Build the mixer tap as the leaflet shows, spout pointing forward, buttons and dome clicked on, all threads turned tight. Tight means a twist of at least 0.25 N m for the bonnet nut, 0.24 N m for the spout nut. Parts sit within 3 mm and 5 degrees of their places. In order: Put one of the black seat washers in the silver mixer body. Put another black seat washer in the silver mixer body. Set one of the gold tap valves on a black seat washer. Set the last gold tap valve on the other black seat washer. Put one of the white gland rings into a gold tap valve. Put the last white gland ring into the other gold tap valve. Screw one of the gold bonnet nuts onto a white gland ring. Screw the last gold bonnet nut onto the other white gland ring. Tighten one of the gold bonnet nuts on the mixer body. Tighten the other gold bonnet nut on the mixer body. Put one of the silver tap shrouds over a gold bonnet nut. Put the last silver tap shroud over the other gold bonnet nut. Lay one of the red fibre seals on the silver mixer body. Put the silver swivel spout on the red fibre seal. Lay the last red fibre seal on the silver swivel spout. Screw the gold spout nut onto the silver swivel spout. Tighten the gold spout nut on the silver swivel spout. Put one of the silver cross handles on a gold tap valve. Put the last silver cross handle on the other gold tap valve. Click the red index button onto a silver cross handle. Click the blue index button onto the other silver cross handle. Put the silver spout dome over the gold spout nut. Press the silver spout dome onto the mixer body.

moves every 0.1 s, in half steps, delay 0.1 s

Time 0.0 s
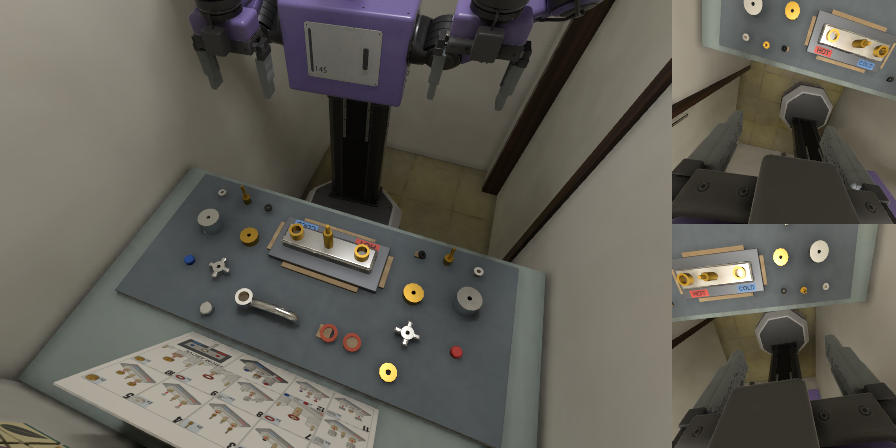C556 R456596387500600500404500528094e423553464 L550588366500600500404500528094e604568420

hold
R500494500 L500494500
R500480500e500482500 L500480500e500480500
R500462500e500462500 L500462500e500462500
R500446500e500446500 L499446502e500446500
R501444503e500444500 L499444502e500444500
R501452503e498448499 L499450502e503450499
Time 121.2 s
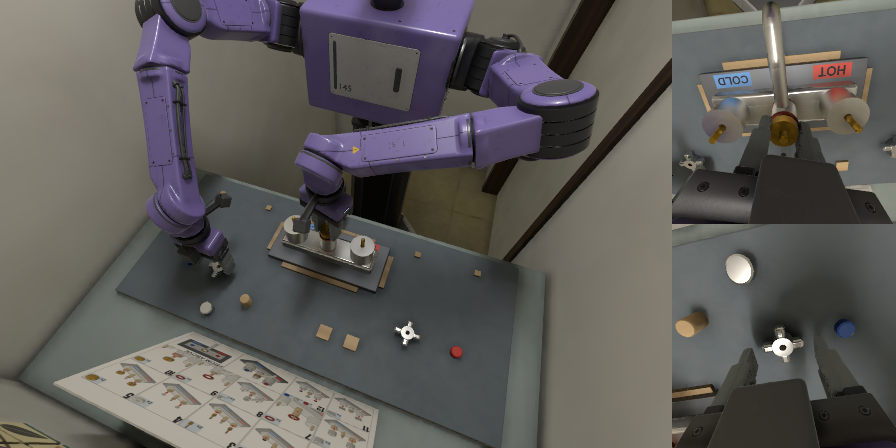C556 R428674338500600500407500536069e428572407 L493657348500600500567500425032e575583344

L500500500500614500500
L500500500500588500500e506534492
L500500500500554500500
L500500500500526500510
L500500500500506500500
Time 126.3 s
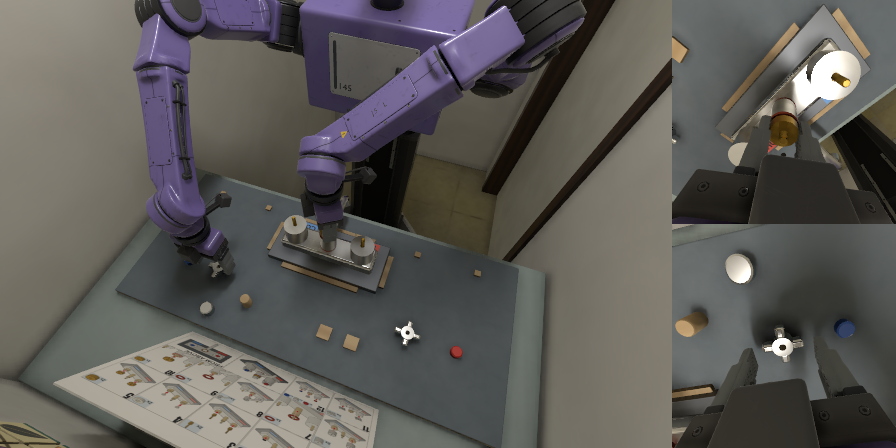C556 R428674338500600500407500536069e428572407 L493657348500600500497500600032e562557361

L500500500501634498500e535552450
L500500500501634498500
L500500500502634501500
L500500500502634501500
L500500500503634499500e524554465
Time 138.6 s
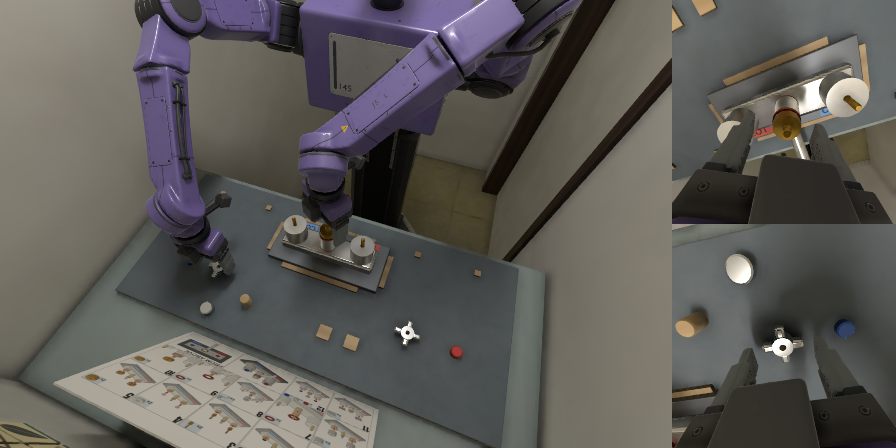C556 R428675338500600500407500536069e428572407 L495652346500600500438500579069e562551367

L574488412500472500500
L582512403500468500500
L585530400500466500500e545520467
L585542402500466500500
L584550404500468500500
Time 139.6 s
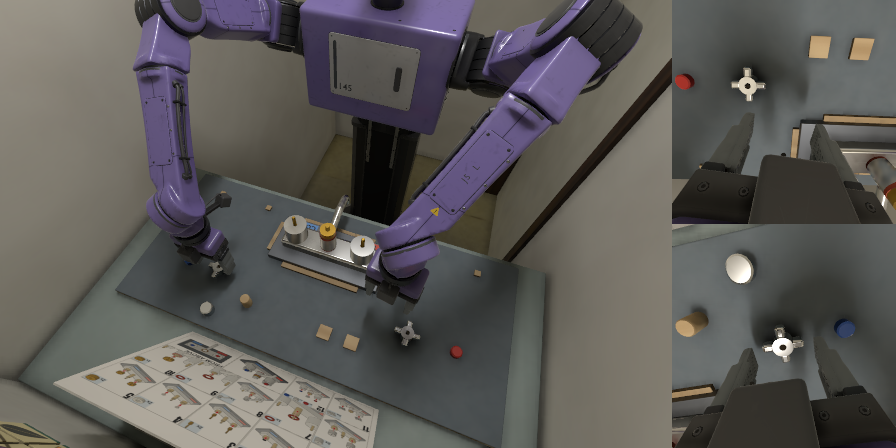C556 R428675338500600500407500536069e428572407 L527665308500600500411500545069e576562354

L541552452500484500500
L526540470
L512526483498496499500e503522488
L505514493498498499500
hold
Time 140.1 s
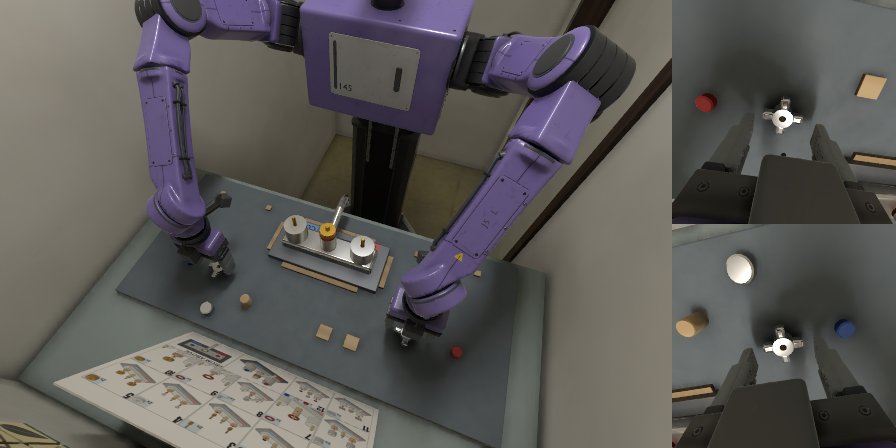C556 R428675338500600500407500536069e428572407 L534674300500600501407500537069e577568350

hold
L499500502
hold
R500502500 L499502502
R502516501 L498514499
R504530500 L498530499
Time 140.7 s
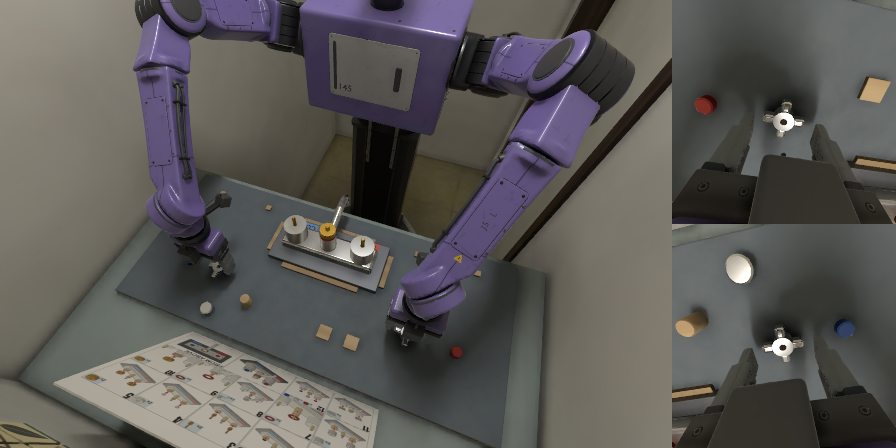C556 R428675338500600500407500536069e428572407 L534675300500600500407500536069e577569350

R504540500 L499540497
R503538499 L499538497
R500526500 L501526498
L500512500
R499504502
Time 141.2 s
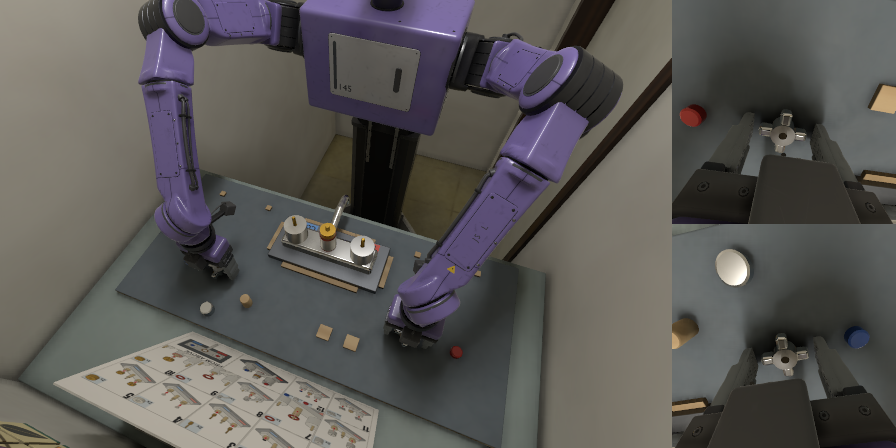C556 R429682338500600500407500536069e428576405 L533682299500600500407500536069e575572348

R501500503500500500478 L501500503500500500478
hold
R500500500
hold
hold
hold
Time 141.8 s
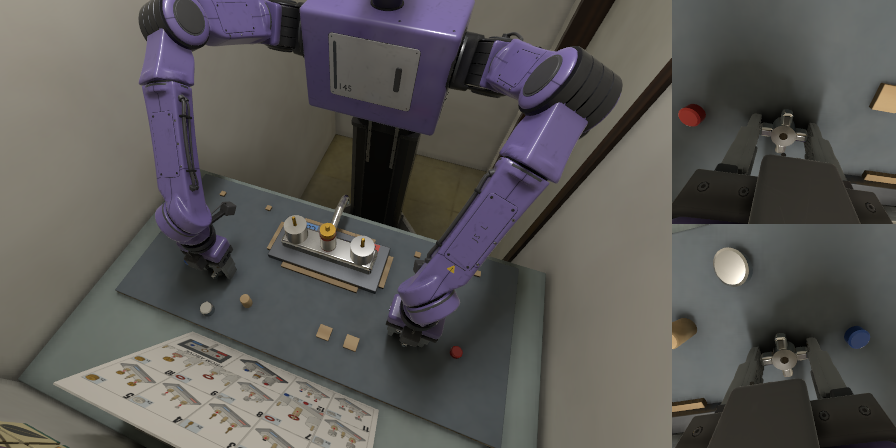C556 R429682338500600500407500536053e428576405 L534682299500600500407500536053e575572348

R500490500 L500490500
R504476502 L499476502
R515454506 L493454512
R533436514 L485436528
R556420522 L472422553
R577416529e525430533 L463418573
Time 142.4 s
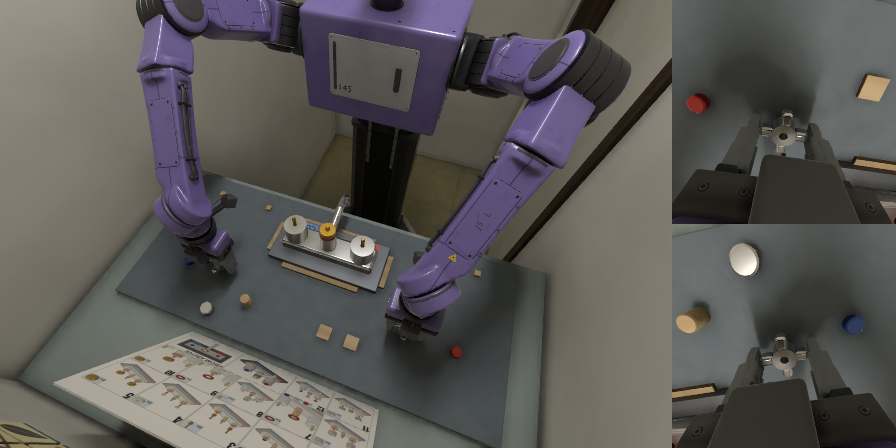C556 R433672339500600500407500536053e430568408 L531673303500600500407500536053e576565352

R591418536 L456418585
R600424540 L453422593e496434553
R604428541 L449428596e496440555
R607432540 L448432597e493446556
R606438542 L448438599e488450556
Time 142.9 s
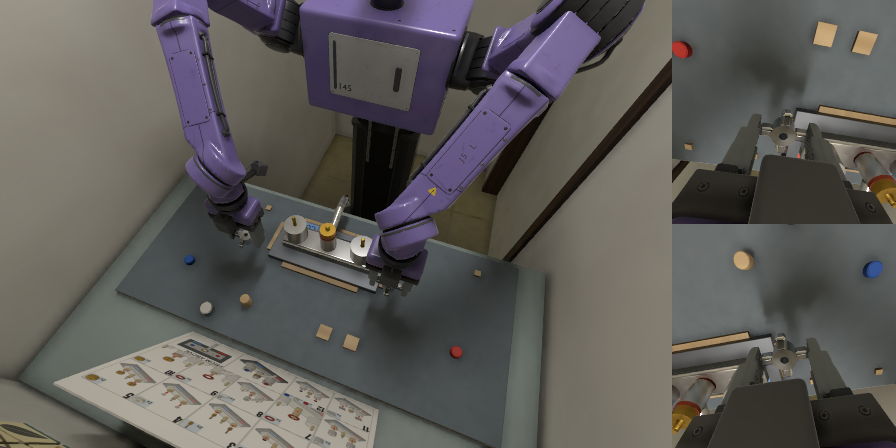C556 R453656347500600500407500536053e438554415 L522657322500600500407500536053e575551363

R604446541 L448444597
R595458537 L455456587
R579470530 L462468573
R557486520 L473486551
R536498513 L481498533
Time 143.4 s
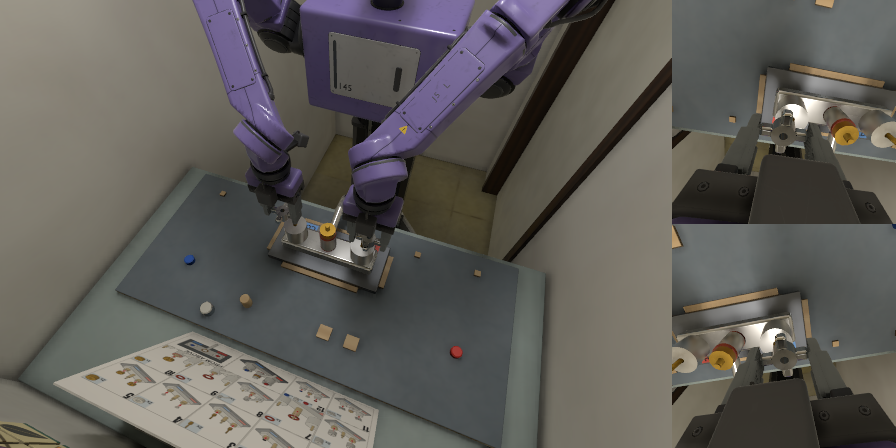C556 R472648354500600500407500536053e447546420 L513648339500600500407500536053e572544373

R517502505 L491504516500498500500
R507502503 L495502507
hold
hold
hold
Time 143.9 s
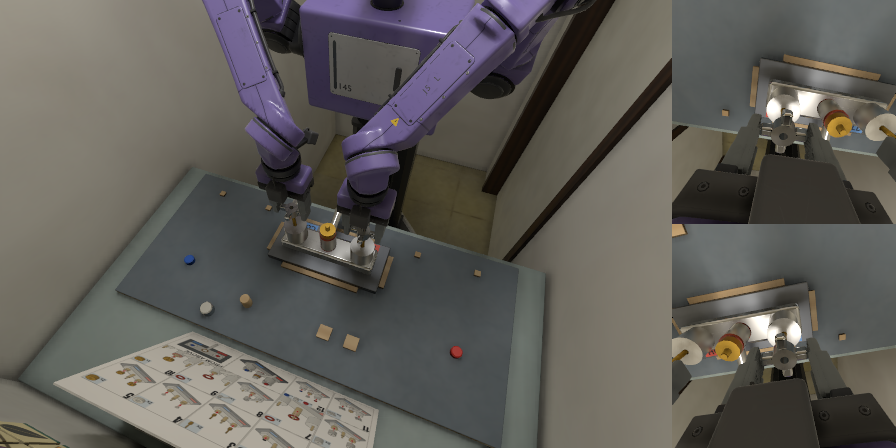C556 R474648355500600500407500536053e448546420 L511648341500600500406500535053e570543374

hold
R501510498 L500510500
R500520500 L500520500
R500528500 L500528500
R500528500 L500528500
R500534500 L500534500
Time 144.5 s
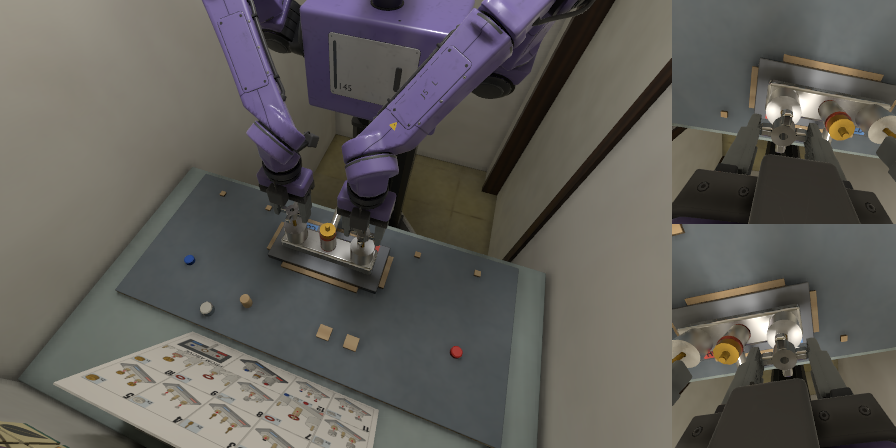C556 R474652355500600500407500536053e449547418 L511652341500600500407500535053e569545373

R500540500 L502540501
R500540500e498518479 L500540500
R500534500 L500534500
R500520500 L500520500
hold
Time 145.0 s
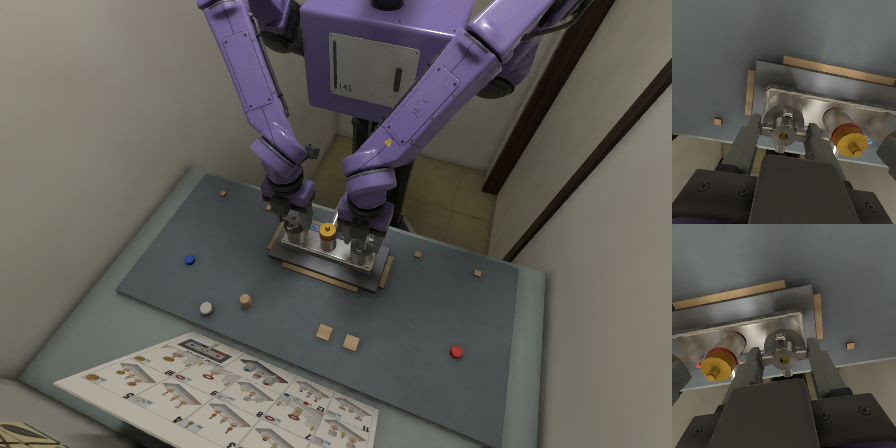C556 R474659355500600500407500536053e449550414 L511659341500600500407500535053e565547370

hold
hold
R500502500500500500510 L500502500500500500510
hold
hold
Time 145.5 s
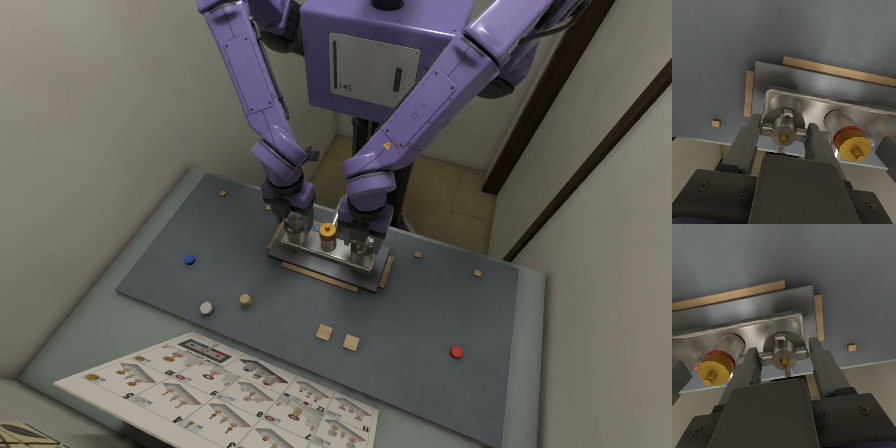C556 R474660355500600500407500536063e449550414 L511660341500600500407500535063e565547370

hold
R502492501 L500492500
R502482501 L500480500
R500466500 L500464500e524490506
R497450501 L503448499e533484510
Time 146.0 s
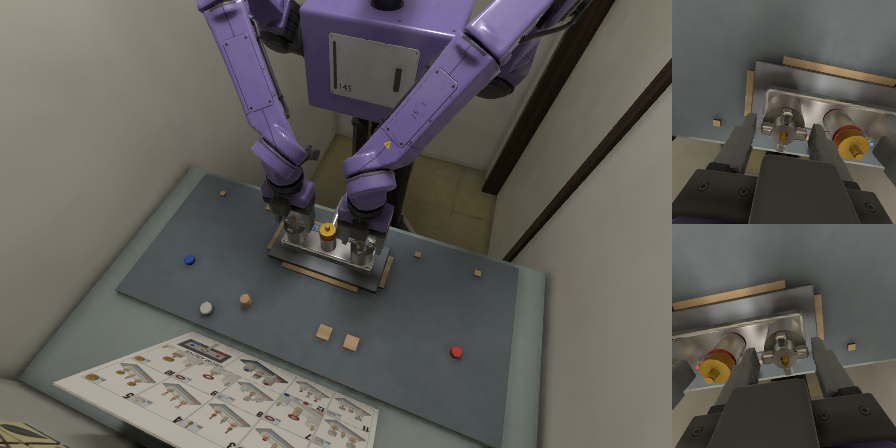C556 R474658355500600500407500536063e449549415 L511658341500600500407500535063e566546371

R484446497500500500475 L512446488500500500475e538486508
R463458495 L528458471e540490502
R435480489 L549482447e544502489
R405506482 L567506427
R387526479 L581528411
